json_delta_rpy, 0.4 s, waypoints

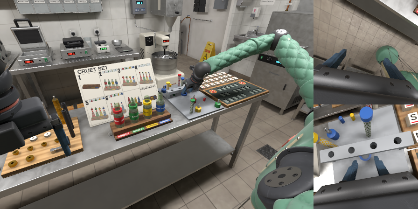R 731 -162 904, 49 -11 -86, -21 -98 0, 49. L 440 647 1144, 0 0 -100, 0 -100 0, 110. Base. Camera 142 589 1402, 65 -54 -54, -64 -77 0

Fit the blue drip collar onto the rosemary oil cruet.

{"right": {"position": {"x": 13.5, "y": -3.2, "z": -23.7}, "rotation": {"roll": 0.1, "pitch": 0.0, "yaw": 0.0}}, "left": {"position": {"x": 0.2, "y": -0.1, "z": 0.0}, "rotation": {"roll": 0.1, "pitch": 0.0, "yaw": 0.0}}, "base": {"forward": 0.0, "left": 0.2, "turn_left": 0.0}}
